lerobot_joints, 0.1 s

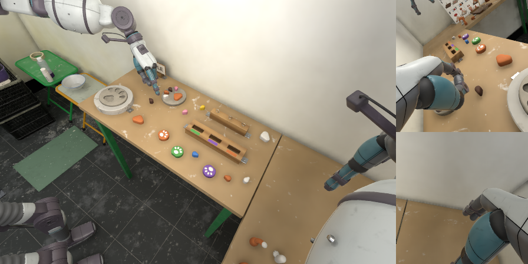R joints 81 46 -47 78 53 -72 21, 894 -395 267, 0 0 -100, 100 1 0, 119, tips 21 -14 152, 30 130 154, 6 130 155. L joints 61 60 -55 92 105 -55 -61, 668 298 56, 4 -12 -99, -29 95 -13, 0, tips 45 -96 117, 40 -136 150, 8 -50 80. Torso joints 509. Base. Camera 487 -366 610, 35 48 -80, 87 -49 8
{"right_j1.pos": 81.0, "right_j2.pos": 46.4, "right_j3.pos": -46.7, "right_j4.pos": 78.1, "right_j5.pos": 53.5, "right_j6.pos": -71.6, "right_j7.pos": 20.5, "right_grip.pos": 100, "right_thumb_x.pos": 21.3, "right_thumb_y.pos": -13.6, "right_thumb_z.pos": 151.9, "right_index_x.pos": 29.9, "right_index_y.pos": 129.6, "right_index_z.pos": 153.6, "right_middle_x.pos": 5.8, "right_middle_y.pos": 130.3, "right_middle_z.pos": 154.5, "left_j1.pos": 61.0, "left_j2.pos": 59.6, "left_j3.pos": -55.4, "left_j4.pos": 92.2, "left_j5.pos": 105.3, "left_j6.pos": -54.8, "left_j7.pos": -60.8, "left_grip.pos": 0, "left_thumb_x.pos": 44.5, "left_thumb_y.pos": -95.5, "left_thumb_z.pos": 117.0, "left_index_x.pos": 40.1, "left_index_y.pos": -135.9, "left_index_z.pos": 150.0, "left_middle_x.pos": 7.7, "left_middle_y.pos": -50.1, "left_middle_z.pos": 80.0, "t1.pos": 509.2, "forward.pos": 0.0, "left.pos": 0.0, "turn_left.pos": 0.0}

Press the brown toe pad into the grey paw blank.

{"right_j1.pos": 81.1, "right_j2.pos": 46.4, "right_j3.pos": -46.7, "right_j4.pos": 78.2, "right_j5.pos": 53.5, "right_j6.pos": -71.6, "right_j7.pos": 20.6, "right_grip.pos": 100, "right_thumb_x.pos": 21.2, "right_thumb_y.pos": -13.5, "right_thumb_z.pos": 151.9, "right_index_x.pos": 30.0, "right_index_y.pos": 129.5, "right_index_z.pos": 153.6, "right_middle_x.pos": 5.7, "right_middle_y.pos": 130.2, "right_middle_z.pos": 154.5, "left_j1.pos": 64.8, "left_j2.pos": 59.4, "left_j3.pos": -59.0, "left_j4.pos": 96.5, "left_j5.pos": 100.0, "left_j6.pos": -55.7, "left_j7.pos": -53.9, "left_grip.pos": 0, "left_thumb_x.pos": 45.2, "left_thumb_y.pos": -95.9, "left_thumb_z.pos": 117.4, "left_index_x.pos": 40.4, "left_index_y.pos": -135.4, "left_index_z.pos": 150.1, "left_middle_x.pos": 7.7, "left_middle_y.pos": -50.1, "left_middle_z.pos": 79.6, "t1.pos": 508.5, "forward.pos": 0.2, "left.pos": 0.0, "turn_left.pos": 0.0}
